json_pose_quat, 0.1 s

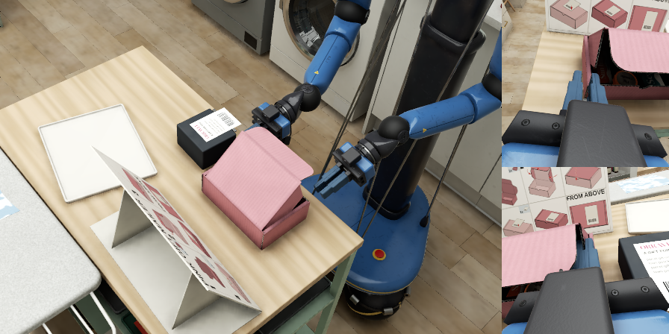R 573 -100 978, 99 0 -13, 0 -100 -1, 2. L 515 127 971, 91 -10 -39, -12 -99 -5, 13. Base. Camera 1276 626 2072, -46 -45 -76, -75 66 7
{"right": {"position": [0.573, -0.100, 0.978], "rotation": [0.001, -0.750, 0.003, -0.661], "gripper": 0.002}, "left": {"position": [0.515, 0.127, 0.971], "rotation": [0.015, 0.832, -0.065, 0.551], "gripper": 0.013}, "base": [0.000, 0.000, 0.000]}

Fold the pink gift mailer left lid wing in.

{"right": {"position": [0.573, -0.100, 0.976], "rotation": [0.000, -0.752, 0.004, -0.659], "gripper": 0.000}, "left": {"position": [0.524, 0.138, 0.976], "rotation": [0.025, 0.851, -0.114, 0.513]}}
